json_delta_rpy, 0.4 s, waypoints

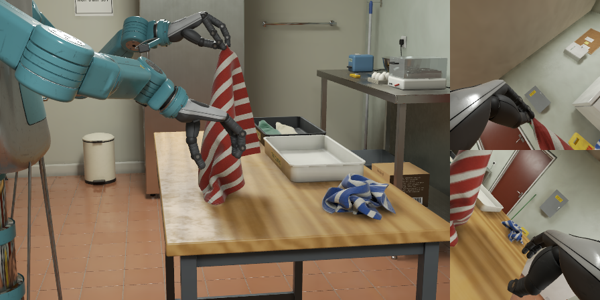R 505 -150 153, 25 5 -97, 95 17 26, 59, tips 15 9 124, 21 84 125, 4 84 125. L 551 141 362, 80 -20 -57, -55 14 -82, 0, tips 10 -44 123, 20 -43 123, 4 -53 126. Base. Camera 372 -1407 437, 11 97 -21, 99 -12 -1

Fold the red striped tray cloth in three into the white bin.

{"right": {"thumb": {"thumb_x": 0.1, "thumb_y": -0.4, "thumb_z": 0.0}, "index": {"index_x": 0.0, "index_y": 0.2, "index_z": 0.0}, "middle": {"middle_x": 0.0, "middle_y": 0.2, "middle_z": 0.0}}, "left": {"position": {"x": -0.3, "y": 0.2, "z": -0.1}, "thumb": {"thumb_x": 8.2, "thumb_y": -25.6, "thumb_z": -12.4}, "index": {"index_x": -1.5, "index_y": 13.0, "index_z": -6.8}, "middle": {"middle_x": 0.9, "middle_y": 11.5, "middle_z": -6.1}}, "base": {"forward": 0.0, "left": 0.3, "turn_left": 0.0}}
